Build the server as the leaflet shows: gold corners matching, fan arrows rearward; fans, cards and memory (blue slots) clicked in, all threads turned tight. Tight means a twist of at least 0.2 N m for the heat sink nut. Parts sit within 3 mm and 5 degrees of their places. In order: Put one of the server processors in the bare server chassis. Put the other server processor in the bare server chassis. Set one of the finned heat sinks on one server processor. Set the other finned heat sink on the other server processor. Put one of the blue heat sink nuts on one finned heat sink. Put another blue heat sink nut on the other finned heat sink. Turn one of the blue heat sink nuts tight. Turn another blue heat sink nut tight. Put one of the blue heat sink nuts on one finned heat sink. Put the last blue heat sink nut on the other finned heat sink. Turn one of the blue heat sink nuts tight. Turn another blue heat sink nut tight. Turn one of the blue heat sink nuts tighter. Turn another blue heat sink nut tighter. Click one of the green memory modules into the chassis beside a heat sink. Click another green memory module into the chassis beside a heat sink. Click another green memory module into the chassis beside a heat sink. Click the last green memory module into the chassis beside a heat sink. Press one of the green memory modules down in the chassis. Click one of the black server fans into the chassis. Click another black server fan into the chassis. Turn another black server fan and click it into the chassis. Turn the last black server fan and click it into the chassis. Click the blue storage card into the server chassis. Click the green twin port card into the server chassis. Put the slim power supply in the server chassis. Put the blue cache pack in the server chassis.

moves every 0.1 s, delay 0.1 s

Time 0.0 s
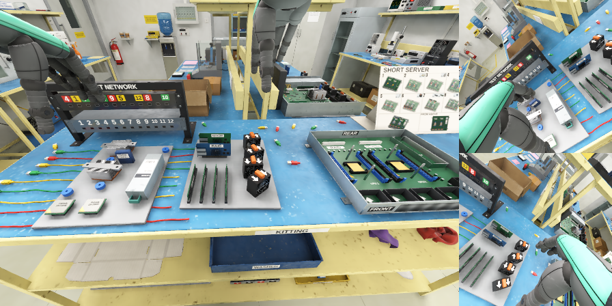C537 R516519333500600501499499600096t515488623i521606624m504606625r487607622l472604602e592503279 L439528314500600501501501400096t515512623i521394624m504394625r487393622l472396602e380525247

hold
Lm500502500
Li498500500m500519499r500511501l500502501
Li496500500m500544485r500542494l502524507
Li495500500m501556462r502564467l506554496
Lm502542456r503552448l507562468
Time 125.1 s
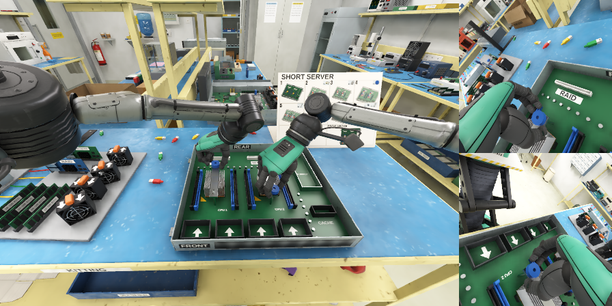C537 R532588325499600501414500449030t515524625i523570625m507569625r490540566l479539560e606534278 L492586348500600501588501453030t515476624i524431626m506431625r490460566l478461559e442522293

Ri500496500m500495500 Lt500496500i500506500m500506500
Rt500501500i500497500 Lt500501500m500503500
Rt501508497i500497498m500496498r500501499l500500499 Lt500495499i499503499m500502499r500500499
Rt502515495i499493498m499493497r500500497l501500497 Lt501487497i499506498m500505498r500500497l501500498
Lt502480494i498509497m500508496
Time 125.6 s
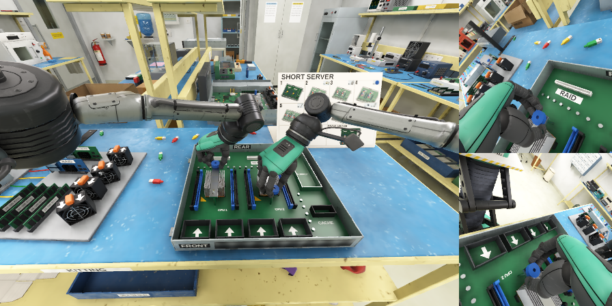C537 R532588325499600501414500449021t515528625i524564626m507565626r490540566l479539560e606534278 L492586348500600501588501453022t515474624i524437626m506437625r490460566l478461559e442522293

Rt501514496r500500497 L500499500r500500497l501499497
R499498500500507500500r500500497l501500497 L500499500500507500500t502481494i499511496m499509496r500500497
R499498499500520500500 L500499499500520500500i499511497m499508497l501499498
R498498499500536500500i499493498r500500497 L500499499500536499500t502488497i499508498m500505498r500500497l500500498e469488493
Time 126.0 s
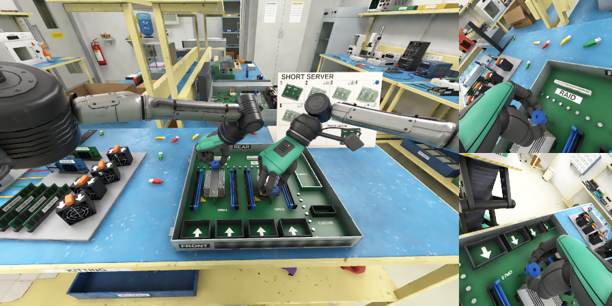C537 R532588325499600501413500451019t515530624i524564625m506564625r490540562l479539556e607534278 L492587348500600501586501450018t515471624i523437625m506438624r490460562l479460556e441522293

R498498499500549500500r500500497l500500498 L500498499499549499500t502486496m500505498l500500498
R498497499500553500500e524489470 L500498499500553500500r500499497l500500498
R497497500500550501500t502516496r499501498l500501498 L500498499500550500500t502484496i499510497m500507498r500499497l500499498
R498498501500547501500t503519494i499492497m500493497 L500498500500546500500t502481494i498512496m500508497l500499498
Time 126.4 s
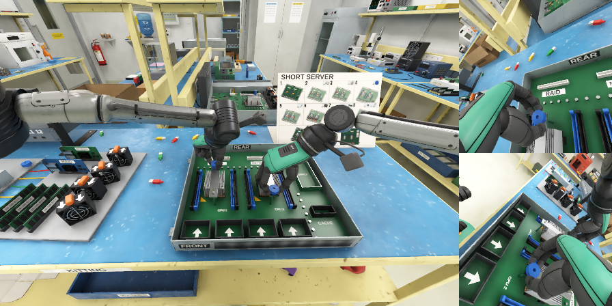C537 R532588325500600501401500511019t514530624i524563625m506563625r491540559l479539553e616532267 L491587348500600500541500409018t515471624i524437626m506438625r490460559l479460554e426519289

R499498501500545500500t503521493r499501499 L501498501500544499500r500499498l500499498e467503486
R499498502500543500500r500501499l500501499 L501498501500543499500
R499498502500543500500i498493498 L501497502500543499500r500499499e479502489
R500498502500543500500 L501497502500543499500
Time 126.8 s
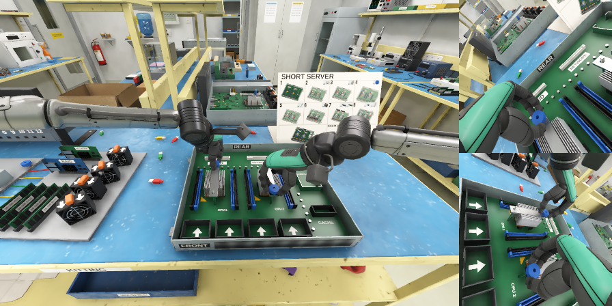C537 R532587325499600500427499568018t514529624i524562625m506562624r490541558l479540552e620528262 L492586348500600500478500402018t515471624i523437625m506438625r490459557l478459551e413520284

R500498501500543499500r500501499l500501499 L502497501501542499500
R501498501500543499500 L502498501501542499500i499510497r499498499
R501499501501544499500 L502498500501543500500e499529504
R501499501500544499500r499502499 L502498499500543500500
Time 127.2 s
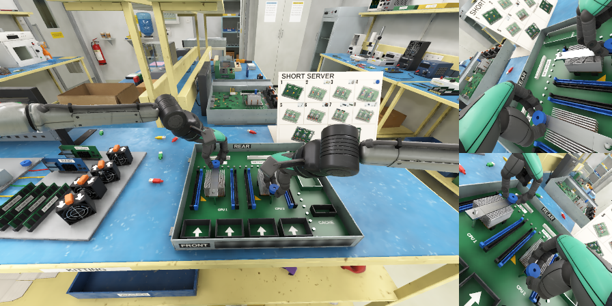C537 R532587325498600500479500598018t513530624i524562625m506563625r490542556l478541551e616526266 L492586348500600500426500432018t515472624i523438625m506439625r490458556l478459551e408524282

R501499501500546499500e465490533 L502499498500545500500
R501499501499551499500 L502499498499551500500
R501499501499556498500 L501499497499556500500
R501500500498559498500e451494531 L501500497499559500500
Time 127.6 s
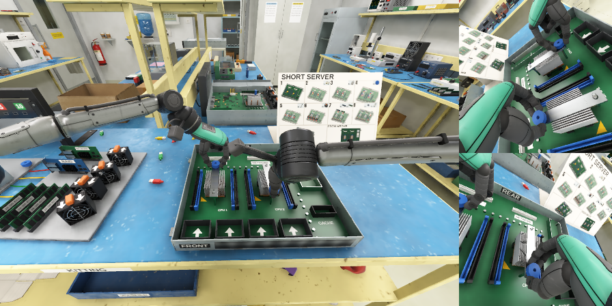C537 R532587325497600501543500590018t513530624i524563625m506563625r490543556l478542551e604524279 L492586348499600501400499491018t516472624i524438626m506439625r489457556l478458551e413536286

R501500500499557498500t505520493e451476522 L501500497499557501500
R502500500499550498500e456468514 L501500498499550501500t500480494m500506498
R502500500499544499500e460470507 L500500499499544501500
R502500500498536499500e471478503 L500500499500536501500
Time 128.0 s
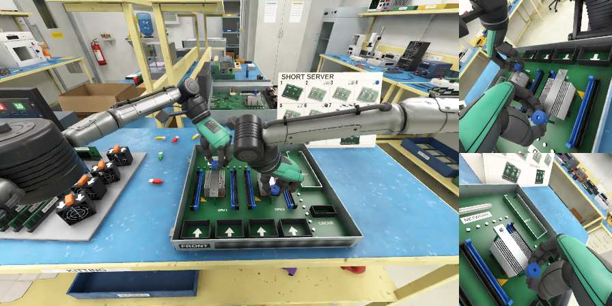C537 R531588325498600502594501534018t514530624i524562625m506563625r490543556l478542551e585517288 L492586348501600501423500564018t516471624i524438626m506439625r489457556l478458551e436539294

R501500501499520499500 L500500499500520502500
R501499501499507499500 L500500499500507502500
hold
R501500500
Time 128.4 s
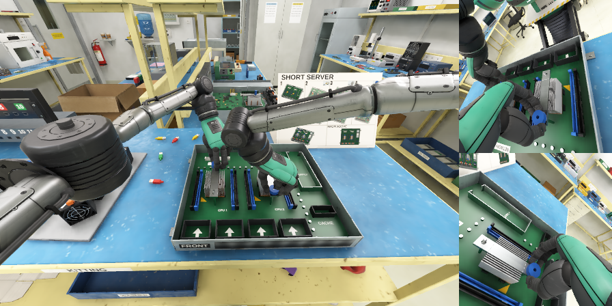C537 R531588325499600502600501502018t514530624i524563625m506563624r490543556l478542551e577511289 L492587348501600501447500585018t515471624i524438626m506439625r489457556l478458551e452538295

Lt500486496i499508497m500504498
Lt500487496
L500500499
hold
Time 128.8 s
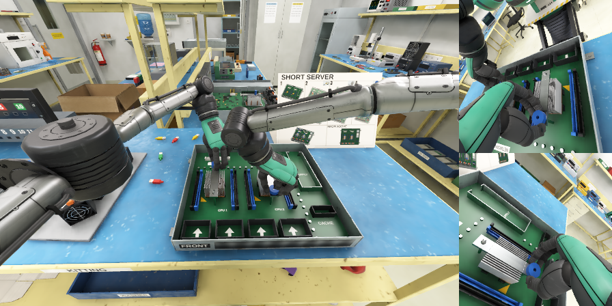C537 R531588325499600502600501502018t514530624i524563625m506563624r490543556l478542551e577511289 L492587348500600501447499585018t514471624i524438625m506439625r489457556l478458551e453538295

hold
R501499500500488500500t504517495m500494498 L500499499500488500500t501488497i499505499m500503499
R501499500500475500500t502507498i499497499m500497499e511491493 L500499498500475500500t500495499i499502500m500501500
R501499499500459500500t499500500i500501500m500501500 L500499498500459499500t501500500i500499500m500499500e434502494
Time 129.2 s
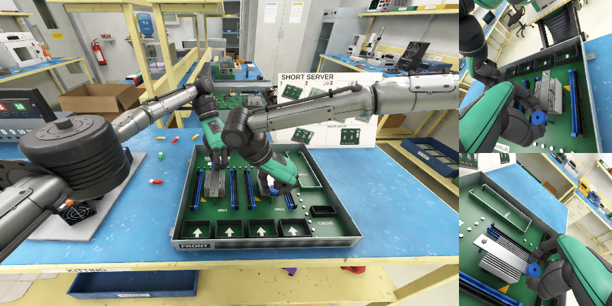C537 R531588325499600502600501507018t515530624i524563625m505563624r490543556l478542551e578511288 L492587348500600501443499582018t514472624i524438625m506439625r489457556l478458551e449538295

R500500499500447499500t499499500i500501500 L501499499500447499500t501501500i500498500m500499500
R500500499500441500500t499499500i500502500m500502500e538493479 L501498500500440499500t502501500i500497500m500498500
R499500501501440500500t499499499i501502500m500503500 L501498500500440499500t502501500i500497500m500498500e441492478
R497500503501443501500t499497500i502503500m500504500 L500498502500444498500t501503500i500496500m500496500
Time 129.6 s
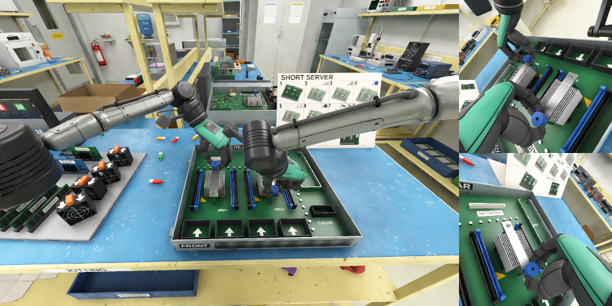C537 R532588325499600501573500568022t515528624i522566625m505564624r490543556l478542551e589507283 L492586348498600501404498527023t513475624i524437625m507437625r489457556l478458551e422538291

R494500504501447501500e541506472 L499499503501449498500e468476482
R491499505501450501500t500498500e538516474 L498500503501453498500t501501499
R488498505501453501500e534522477 L496500503500456498500
R486498505501454501500i507503501e526519480 L495500502500457498500
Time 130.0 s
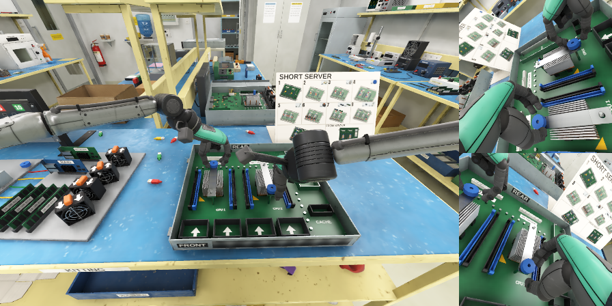C537 R533588325500600501508499600027t514525624i518566624m505568624r490543556l478542551e606510271 L492586348499600501411499454031t514479624i524433625m507433625r489457556l478458551e407529283

R483497503501455502500i508505501e517511484 L494500501500459499500e502485499
R480497499500456503500i509508502e510506489 L494500500500461499500e507494503
R492500501500460500500i503502500r500499502l500499501 L495500500500461499500t500498500i500499500m500499500r500501502l500501502
R500499501501462501500i499500500r500498502l500499502e507513496 L501499499500462500500i500498500m500498500r501503503l500501504
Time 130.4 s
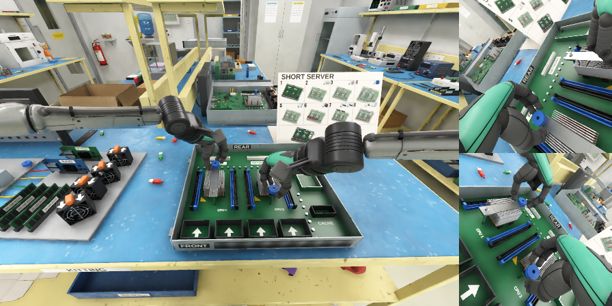C537 R531587326500600501450499586030t514524624i525569625m505568624r490543556l478542551e616515263 L492586348500600500451500413031t514479624i524433625m507433625r489457556l478458551e409523282

R504500501501462501500i498499500r500499502e509525499 L503500499500462501500r501503503
R504500501500462501500t499503500i498499500e506534504 L502500499500462500500t500499501r500502503l501501502e514496507
R502500500500459500500t498504500r500500501e501537510 L500501500500460500500l501501503e530496512
R500500499500453500500t499502500e492536518 L499501500499454500500t501499500r500499504l501501503
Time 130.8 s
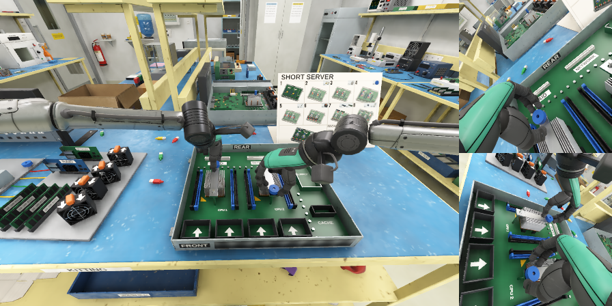C537 R531587326499600502413499548030t515524624i524569625m505568624r490542558l478541553e618524264 L491586348501600501503501400031t514477624i524431625m507431625r490460559l478460555e415521286

R501501499500448500500 L500500500499447501500t501499500r500499504l501501504
R502502500500443500500 L501500500499443501500r500500504l500500502e551505514
R502502501500444500500 L501501501500445500500l500500502
R501501501499463501500t500499500m501501501r500500502l501499502 L500501500500463500500r500500502
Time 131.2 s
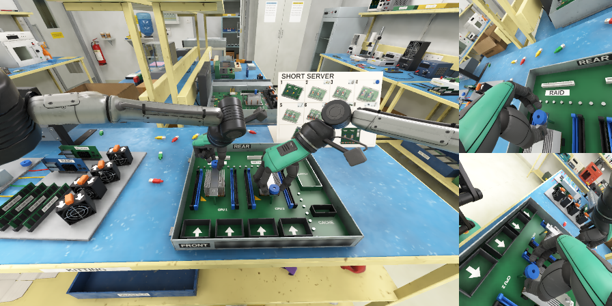C537 R532587325500600502402500479029t514525624i524569625m505568624r490542559l478541553e612534272 L491586348501600501568500427030t515476624i524431625m507431625r490459564l479461559e433521292

R500500500499485500500r500500503l501498503
Rr500500504l501498503 Lr500500501
Rt501499500r500500502l501499502
R500500499r500500502l501500502
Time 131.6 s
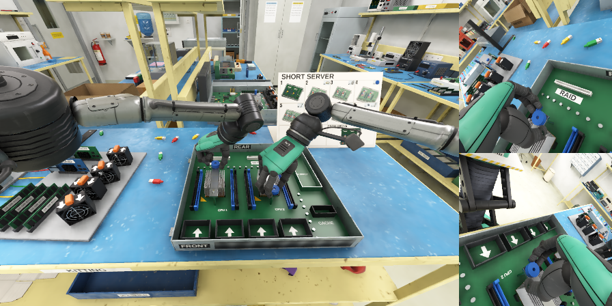C537 R532587325499600501414500448030t514524624i524569625m506569625r490542561l478539556e606536278 L492586348501600501588500453030t515476624i524431625m507431625r490460566l478461560e441523293

Rm500501500r500500502
Rl500500502 L500500501
Rr500500502 L500500501
hold
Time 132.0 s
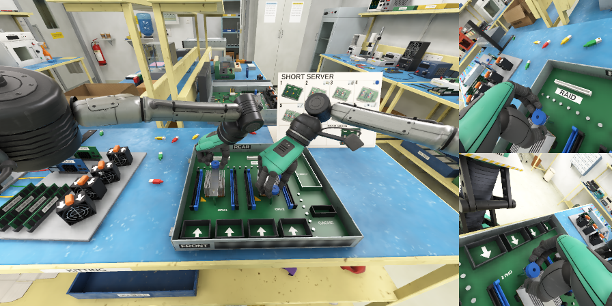C537 R532588325499600501414500448031t515524624i524569625m506570625r490542564l479538558e606536278 L492586348501600501588500452030t515476624i524431625m507431625r490460566l478461560e441523293

Rr500499501l500501501
Rr500499501
hold
Rt500504500i500496500m500495500 Lt500495500i500505500m500505500
L500499499
R499499500500507500500i500496500m500495500 L500499499500507500500t500495500i500505500
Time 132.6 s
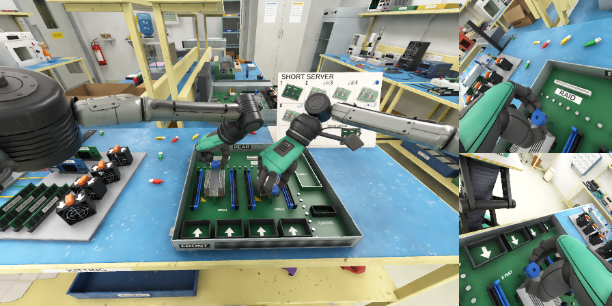C537 R532588325499600501414500449029t515525624i524568625m506569625r490541566l478539559e606536278 L492587348501600501588500452028t515475624i524431625m507432625r490460566l478461560e441523293

R499499499500520500500t500504500i500495500m500495500 L500499499500520500500t500501500i500505500m500505500
R499499499500535500500t500499500i500498500m500498500e522494478 L500499499500535500500t500495498i499502499m500502499e471490494
R499499499500548500500t500506498i499498499m500497498 L499498498500547500500t500488497i499504499m499504498r500500497l501500497
R498498500500552500500t502514496i499495498m500494497r500500497l501500497 L500498498500552500500t501481494i498506497m499505497
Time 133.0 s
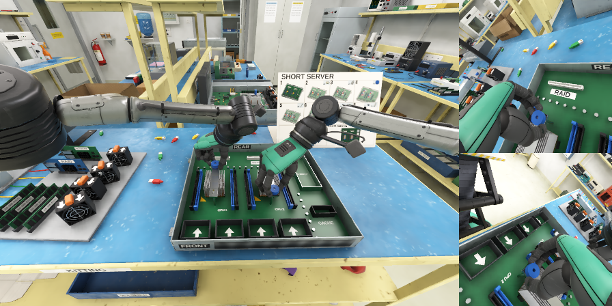C537 R531587325500600501404500473022t515527624i524564625m506564626r490541566l478539559e611535273 L492586348501600500572500431021t515473624i524437626m507437625r490460566l478461560e435521292

R498498500500550501500t502520494i499492497m499492496 L500498500500550500500t500486497r500500497e459497486
R498498500500547501500t504519495i499493498r500500497 L500498501500547500500t500486496i499510497m500506498r500500497l501500497
R499498500500546501500t504520494i499493498r500500497l501501498e507487487 L500497501501545499500t501486496
R499498500500545500500m500494498l501501498 L500498502501545499500t501484495r500500497
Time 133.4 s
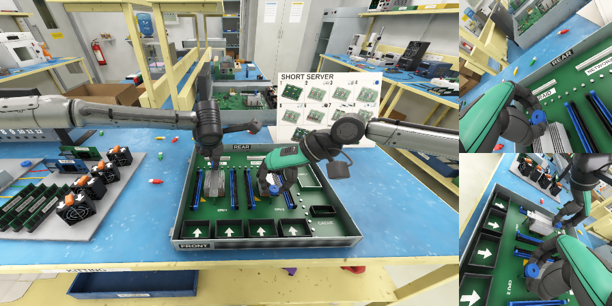C537 R532588326499600501409499542018t513528624i524562624m506561624r490541563l479539557e619531263 L492586348499600500510500400018t515470624i523436625m505437624r490460562l479461556e418520287

R499499500500544500500r500500497l500500498e498499502 L500498502500544499500m500506497r500500497l500500498
R499500500500543500500t505519494r500500497l500500498e495512509 L500499501500543499500t501481494i498510497m500508497l500500498
R500501500500543500500l500500498 L500500500501542499500r500499497l500500498
R500500500501531500500r500501497l500501498 L500500499501530499500
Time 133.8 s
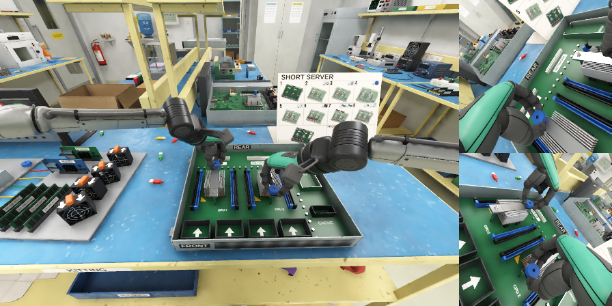C537 R532588326499600501451499587018t513529624i524562625m506561624r490540560l479540554e620531263 L492586348500600500449500414018t515470624i524437625m506438624r490460559l479461554e408524282

R499500500501515499500 L500500500500514499500l500499499
L500500500
Rt506519494r500501499l500501499 L500499500500500500500r499499499l500499499
hold
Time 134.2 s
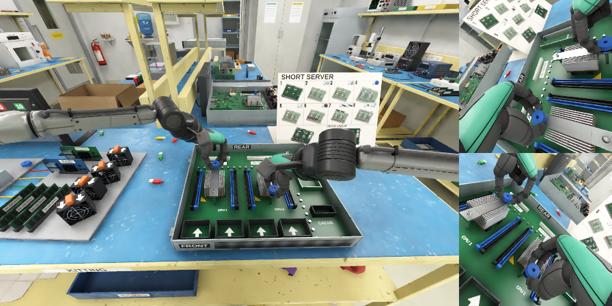C537 R532588325498600502478498597018t513529624i524562625m506562624r490541557l478541552e617532266 L492586348501600500427501431017t515470624i524437625m505438625r491459557l479460552e406527281

R499500500t505517495 Lt501483495i498509498m500506498l500499499
Rt502508498i499497499m500497499 Lt500492498i499504499m500503499
Rt499500500i500501500m500501500r500499500l500499501 Lt500501500i500500499m500500499r501501500l500500501
Rt500499500 L500500500t500501500i500499500m500499500l500501501
Rt500498500i500502500m500502500 Lt500502500i500498500m500498500
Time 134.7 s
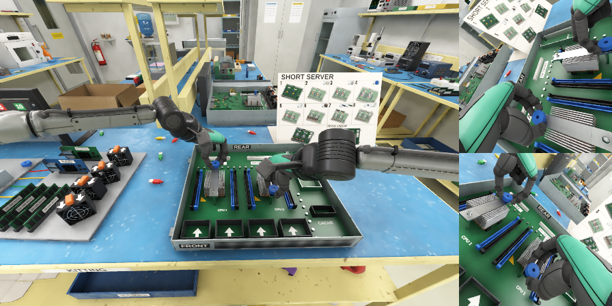C537 R532587325498600502478498597020t514528624i524563625m506562624r490542557l478541551e617532266 L492586348501600501428501431019t516471624i524436625m505438625r490459556l478459551e406527281

Rt501498500i500502500m500502500 Lt500502500i500498500m500498500
Rt501497500i500504500m500504500 Lt500503500i500496500m500496500
Rt501495500i500505500m500507500r500499502l500500502 Lt500505500i500495500m500493500r499500503l501501503
Rt501497500i500505500r500499506l501500503 Lm501494500r500501504
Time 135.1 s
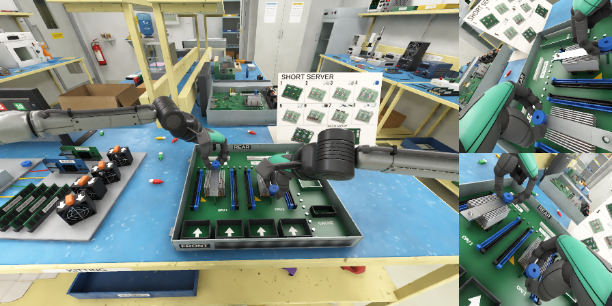C537 R532588325499600502478498597025t514526624i524566625m506565624r490541557l478541552e617532266 L492586348501600501428501431024t516474624i524434625m505435625r491459557l478460552e407527281

Rr500500505l501499503 Lr500500507
Rm500502501r500500503l501498503 Lr500500505l500500502
Rr500500502l501498503 Li499499500r499500503
Rr500500502 Lr499500502l500500502
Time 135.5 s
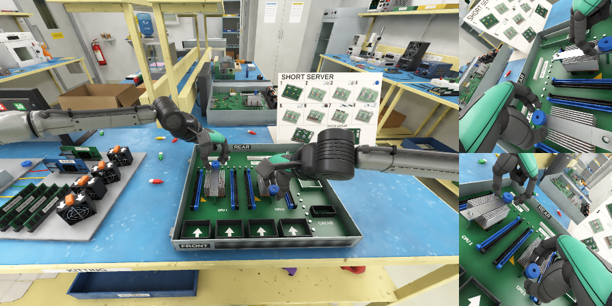C537 R532588325499600502478498597034t514523624i524571625m506571625r490540562l479540556e617532266 L492586348501600501428501431033t515478624i524430625m506429625r491460563l479461555e407527281

R500493500l500500502 L500494499r500500502
R500485500m501501500r500500502 L500486500l500500502
R493478510499496500500r500500502l500500501 L491480501500495500500e496488495
R484478523499490500500l500500501 L478480503500487500500r500500501l500500502
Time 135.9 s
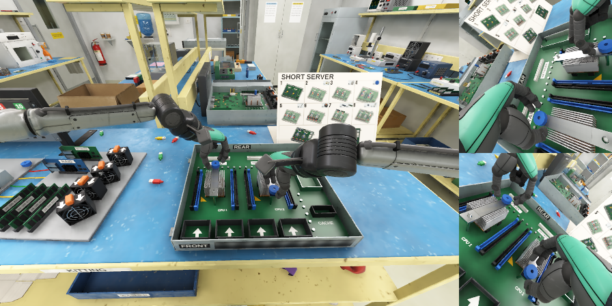C537 R532585325499600502478498597034t514522624i524571625m506572625r490540564l479539558e617531266 L492584348501600501428501431034t515478624i523429625m506429625r490460565l478461557e406526281

R475481537500484500500 L463484506499479500500
R470488545500481500500 L454489508499473500500l501500501
R467492549500480500500 L451493508499471500500
R467494549500480500500e461499532 L452494508500472501500e485493484
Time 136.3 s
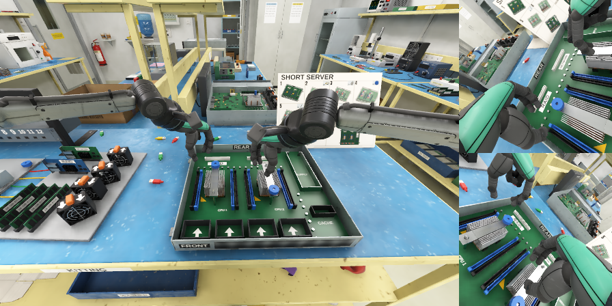C537 R523577339499600500459499591034t514522624i524571625m507572625r490540566l479539559e609529275 L479577350501600500449500414034t516478624i523429625m506429625r490460566l478461559e400522275

R472494542500483500500e464499526 L459495507500476501500
R479495533501486500500 L468495505500481501500
R487497520501492500500 L481497502500488500500
hold
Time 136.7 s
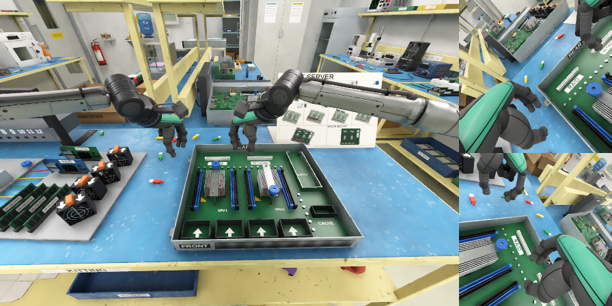C537 R511575356500600499438501578034t514522624i524571625m507572625r490540566l479539559e595529286 L461575353501600500482500402034t516478624i523429625m506429625r490460566l479461559e395520270

hold
hold
hold
R500500500
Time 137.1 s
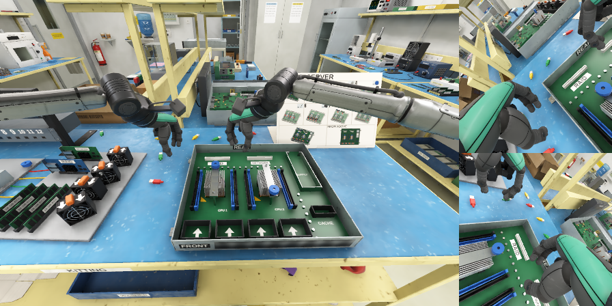C537 R509575358500600500436500577034t514522624i524571625m507572625r490540566l479539559e592529287 L459575353501600500486500401034t516478624i523429625m506429625r490460566l479461559e394520269

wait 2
L500499499
B500502500
R500499500500499500500 B500505500
B500511500
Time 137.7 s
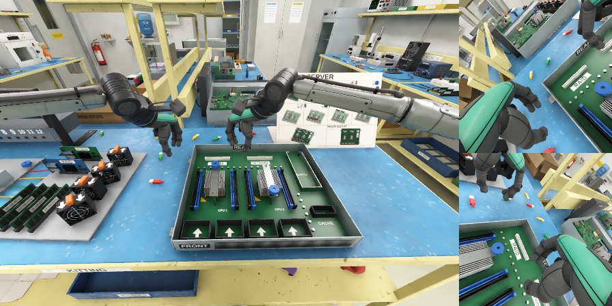C537 R509575358500600500436500577034t514522624i524571625m507572625r490540566l479539559e592529287 L459575353500600500486500401034t516478624i523429625m506429625r490460566l479461559e394520269

R498500500500500500500 B500516501
B500522501
B500527501
B500532501
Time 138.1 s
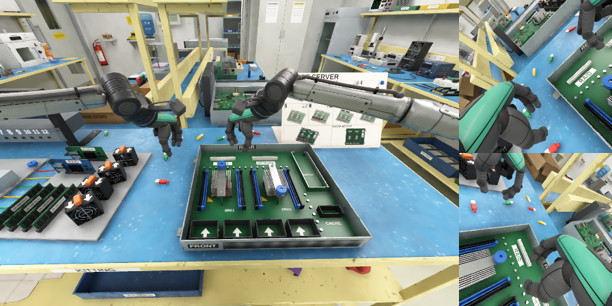C537 R509575358500600500436500577034t514522624i524571625m507572625r490540566l479539559e592529287 L459575353500600500486500401034t516478624i523429625m506429625r490460566l479461559e394520269

B500536501
B500540501
B500545501
B500549501
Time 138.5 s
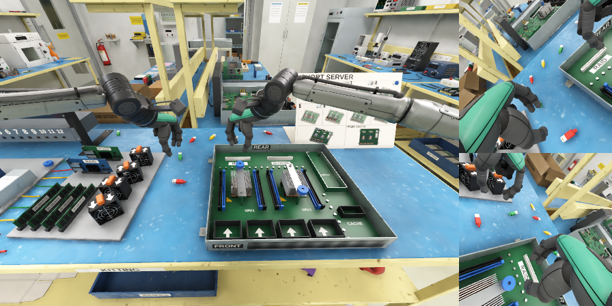C537 R509575358500600500436500577034t514522624i524571625m507572625r490540566l479539559e592529287 L459575353500600500486500401034t516478624i523429625m506429625r490460566l479461559e394520269

B500553501
B499556502
B499559502
B500562502
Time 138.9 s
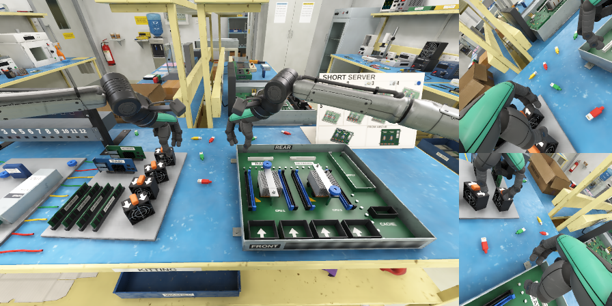C537 R509575358500600500436500577034t514522624i524571625m507572625r490540566l479539559e592529287 L459575353500600500486500401034t516478624i523429625m506429625r490460566l479461559e394520269

R500499499 B500564502
B500566502
B500568502
B500569502
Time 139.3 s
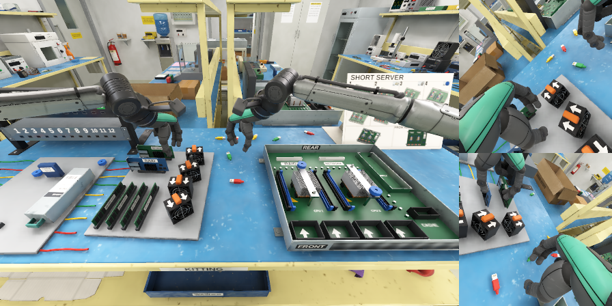C537 R509575358500600500436500577034t514522624i524571625m507572625r490540566l479539559e592529287 L459575353501600500486500401034t516478624i523429625m506429625r490460566l479461559e394520269

B499570502
B499570502
B500570502
B500569502
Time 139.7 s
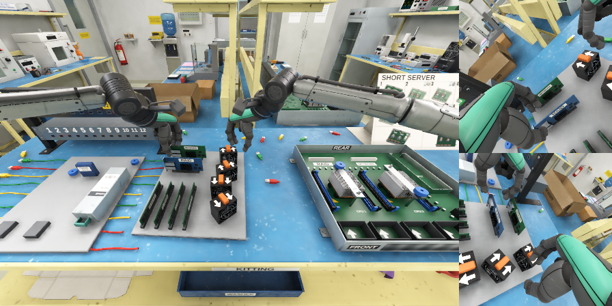C537 R509575358500600500436500577034t514522624i524571625m507572625r490540566l479539559e593529287 L459575353501600500486500401034t516478624i523429625m506429625r490460566l479461559e394520269

B500568502
B500567502
B500565502
B500563502
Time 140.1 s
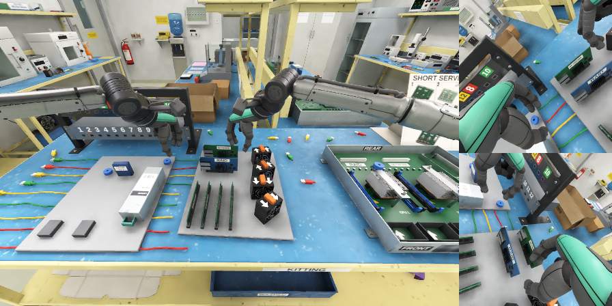C537 R509575358500600500436500577034t514522624i524571625m507572625r490540566l479539559e593529287 L460575353501600500486500401034t516478624i523429625m506429625r490460566l479461559e394520269

B500561502
B500558502
B499554502
B499551502
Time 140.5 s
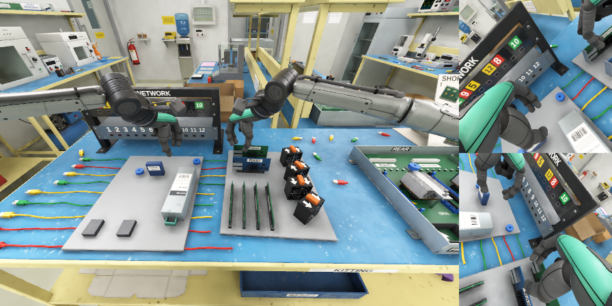C537 R509575358500600500436500577034t514522624i524571625m507572625r490540566l479539559e593529287 L460575353501600500486500401034t516478624i523429625m506429625r490460566l479461559e395520269

B500547501
B500543501
B500538501
B500534501
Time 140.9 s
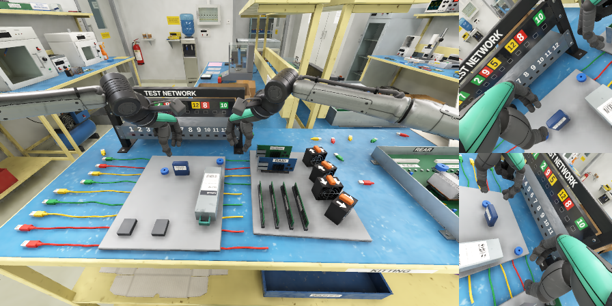C537 R510575358500600500436500577034t514522624i524571625m507572625r490540566l479539559e593529287 L460575353501600500486501401034t516478624i523429625m506429625r490460566l479461559e395520269

B500529501
B500524501
B500519501
B500514500
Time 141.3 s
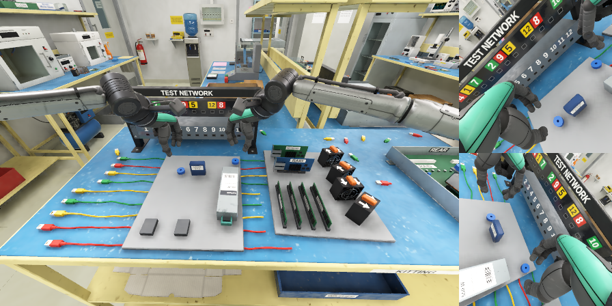C537 R510575358500600500436500577034t514522624i524571625m507572625r490540566l479539559e593529287 L460575353501600500486500401034t516478624i523429625m506429625r490460566l479461559e395520269

B500509500
hold
hold
hold
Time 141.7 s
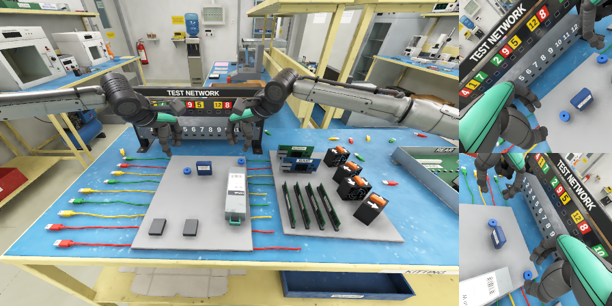C537 R510575358500600500436500577034t514522624i524571625m507572625r490540566l479539559e593529287 L460575353501600500486500401034t516478624i523429625m506429625r490460566l479461559e395520269

hold
hold
R500501501t501498500i500502500m499501500 L500501500t499501500i500499500m500499500
R505507508 L506508502t499502500i500498500m500498500
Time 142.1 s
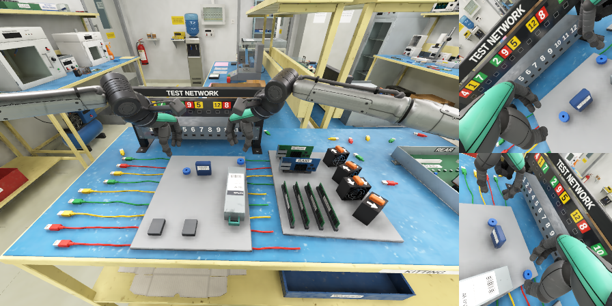C537 R509575358500600500436500577034t514522624i524571625m507572625r490540566l479539559e592529287 L459575353501600500486500401034t516478624i523429625m506429625r490460566l479461559e394520269

R510515516 L513517504
R514524523m500501500 L515526505t500501500
R514528525500501500500 L514531504500501500500
R510528519 L509529502
